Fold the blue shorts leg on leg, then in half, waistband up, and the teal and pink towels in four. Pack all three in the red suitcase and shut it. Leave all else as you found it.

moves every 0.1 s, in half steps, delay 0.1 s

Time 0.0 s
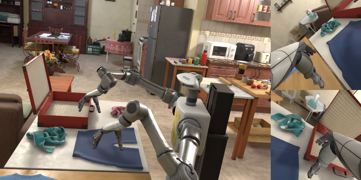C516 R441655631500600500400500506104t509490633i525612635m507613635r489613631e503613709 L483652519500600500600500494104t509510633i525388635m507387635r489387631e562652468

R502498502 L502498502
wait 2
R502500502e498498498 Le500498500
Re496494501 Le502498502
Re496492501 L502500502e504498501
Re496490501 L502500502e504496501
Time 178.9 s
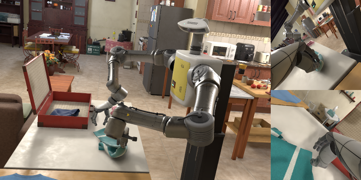C516 R460672620497600500405497470037t514524634i525577635m506577635r489578631e476574702 L499656531505595530485531406000t518453632i525437635m507438634r489442631e567592462

R494536483500482498500e494512479 Lt500490496
R493536487500486498500 Lt500490496
R497534495 Lt500490496
R500530500500498500500 Lt500490496
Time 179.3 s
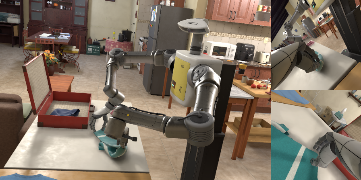C516 R459680617499600500409499459036t514525634i525577635m506577635r489577631e475577698 L499656531505595530485531406000t518453632i525437635m507438634r489442631e567592462

R503522504 Lt500490496
R502514502 Lt500490496
R500508502 Lt500490496
Lt500490496
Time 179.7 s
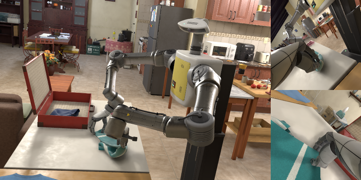C516 R459684617499600500409499459036t514525634i525577635m506577635r489577631e475580697 L499656531505595530485531406000t518453632i525437635m507438634r489442631e567592462

Rr500499500 Lt500490496
Rt500504500i500498500m500499500r500496500 Lt500490496
R503508504t501509498i500495499m500497499r500495500 Lt500490496
Rt501515497i499492498m500496499 Lt500490496
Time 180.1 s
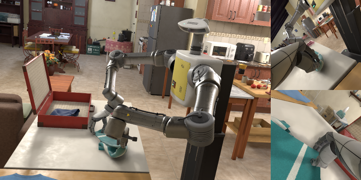C516 R459684617499600500409499458035t514525634i525576635m506577635r489575631e475580696 L499656531505595530485531406000t518453632i525437635m507438634r489442631e567592462

R503506504t501516496i499492498m500496499r500498500 Lt500490496
R503506504t500512497m500497499r500498500 Lt500490496
R505504505t500507499i500496500m500496500r500498500 Lt500490496
R507502505t499504500m500497500r500498500 Lt500490496
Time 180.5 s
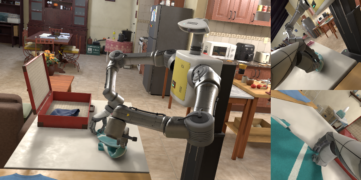C516 R459685617499600500409499459014t517540630i524568633m506573634r489571631e476581697 L499656531505595530485531406000t518453632i525437635m507438634r489442631e567592462

Rt499504500i500497500m500497500r500497500 Lt500490496
R505502503t499504500i500496500m500496500r500497500 Lt500490496
R505502505t499504499i500496499r500496500 Lt500490496
R507502505t499504499i500496499m500496499 L500498502t500490496
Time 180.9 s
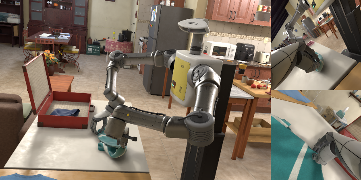C516 R460685617499600500409499458007t518544630i524565634m506569634r489568631e476581697 L499656531505595530485531406000t518453632i525437635m507438634r489442631e567592462

Rt499504499i500495499m500496499r500497500 Lt500490496
R507502505t499504499 Lt500490496
Rt499504499m500497500r500498500 Lt500490496
R507502505t499504499i499495499m500497500r500498500 Lt500490496
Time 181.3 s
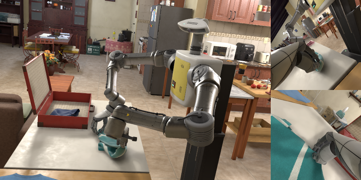C516 R461685617498600500409498459003t518545630i525563634m506566634r489564631e476581698 L499656531505595530485531406000t518453632i525437635m507438634r489442631e567592462

R507504505t499505499 Lt500490496
R507504505t499505499i499494498m500497499r500498500 Lt500490496
R507504505t499506499m500496499 Lt500490496
R507504505t499506498i499493498r500498500 Lt500490496
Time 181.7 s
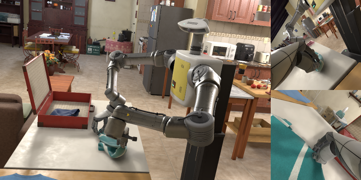C516 R461684618498600500409498459002t518546631i524563634m506565634r489562631e476581698 L499656531505595530485531406000t518453632i525437635m507438634r489442631e567592462

R507504505t499506498 Lt500490496
Rt500506498m500496499 Lt500490496
Rt500506498i499492498r500499500 Lt500490496
Rt500506498m500496499 Lt500490496
Rt500507498 Lt500490496
Rt500507497m500495498r500499500 Lt500490496
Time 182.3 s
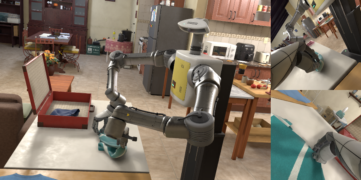C516 R462684618498600500409498459001t518546631i524563635m507564635r489560631e476581698 L499656531505595530485531406000t518453632i525437635m507438634r489442631e567592462

Rt500508497i500492497 Lt500490496
Rt500508497 Lt500490496
Rt500508497 Lt500490496
Rt500508497 Lt500490496
Rt500508497 Lt500490496
R503502505t500508497 Lt500490496
R506490507500500500500t500508497 L499490504498494500500t500490496
R506474511498500502500t500508497 L497482507498486498500t500490496
R509454514499502504500t500508497 L496474511497480496500t500490496
